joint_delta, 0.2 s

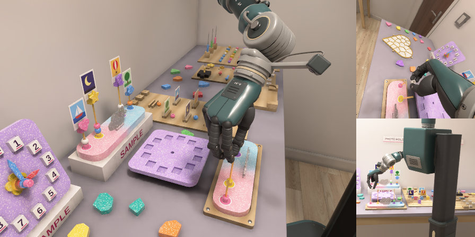R joints 81 30 -107 113 37 -56 78, 487 57 963, -2 8 -100, 90 44 2, 7, tips 15 35 124, 24 55 125, 6 58 125, -10 43 56, -22 41 51. Torso joints 802. Base. Camera 669 381 1255, -20 -83 -52, -97 23 1

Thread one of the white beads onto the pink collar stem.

R473480499472473507507493t501508498i499496499m500496498r500500500l500500500 B500500500
